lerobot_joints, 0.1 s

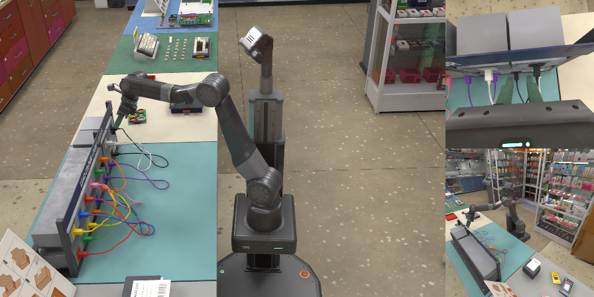R joints 108 35 53 13 65 -25, -170 -630 193, 5 -49 -87, -100 -8 -1, 25. Torso joints 315. Base. Camera 1596 -13 1228, -83 -8 -54, -8 100 -3
{"j1.pos": 108.3, "j2.pos": 34.7, "j3.pos": 52.8, "j4.pos": 12.6, "j5.pos": 65.3, "j6.pos": -25.4, "grip.pos": 23, "t1.pos": 314.9, "forward.pos": 0.0, "left.pos": 0.0, "turn_left.pos": 0.0}

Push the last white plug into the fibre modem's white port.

{"j1.pos": 111.2, "j2.pos": 37.7, "j3.pos": 49.4, "j4.pos": 13.7, "j5.pos": 66.0, "j6.pos": -28.4, "grip.pos": 23, "t1.pos": 315.0, "forward.pos": 0.0, "left.pos": -0.1, "turn_left.pos": 0.0}
